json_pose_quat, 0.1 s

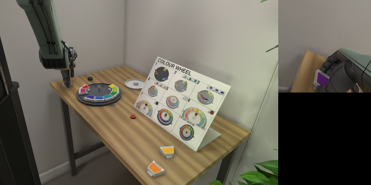R -49 649 23, 0 1 -100, -28 96 1, 38, tips 19 25 149, 31 81 151, 8 82 150, -14 48 80. Base. Camera 308 -566 615, 7 88 -47, 100 -5 5
{"arm": {"position": [-0.049, 0.649, 0.023], "rotation": [0.001, 0.141, -0.990, -0.004], "gripper": 0.038, "thumb": [0.019, 0.025, 0.149], "index": [0.031, 0.081, 0.151], "middle": [0.008, 0.082, 0.150], "ring": [-0.014, 0.048, 0.080]}, "base": [0.000, 0.000, 0.000]}

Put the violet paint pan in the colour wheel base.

{"arm": {"position": [-0.049, 0.649, 0.026], "rotation": [0.001, 0.140, -0.990, -0.004], "gripper": 0.021, "thumb": [0.021, 0.042, 0.145], "index": [0.030, 0.076, 0.149], "middle": [0.008, 0.074, 0.148], "ring": [-0.014, 0.048, 0.076]}}
